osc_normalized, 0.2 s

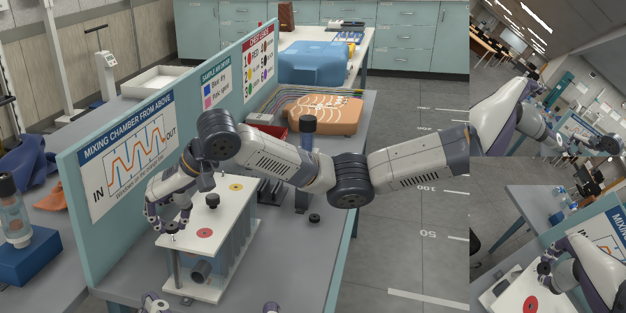R 720 -169 172, 2 -14 -99, 99 10 0, 20, tips 14 27 124, 23 62 126, 7 62 125, -10 43 56, -22 42 51. L 563 234 368, 35 -94 -3, -90 -32 -31, 96, tips 15 12 123, 21 -106 124, 4 -106 125, -13 -107 122, -28 -104 102. Base. Camera 501 525 674, 11 -89 -45, -99 -10 -4

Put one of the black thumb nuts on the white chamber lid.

[0.005, -0.002, -0.011, -0.004, -0.006, -0.007, 0.89, 0.000, 0.000, 0.000, 0.000, 0.000, 0.000, 0.000, 0.000, 0.000, 0.000, 0.000, 0.000, 0.000, 0.000, 0.000, 0.000, 0.000, 0.000, 0.000, 0.000, 0.000, -1.00, 0.000, 0.000, 0.000, 0.000, 0.000, 0.000, 0.000, 0.000, 0.000, 0.000, 0.000, 0.000, 0.000, 0.000, 0.000, 0.000, 0.000, 0.000]
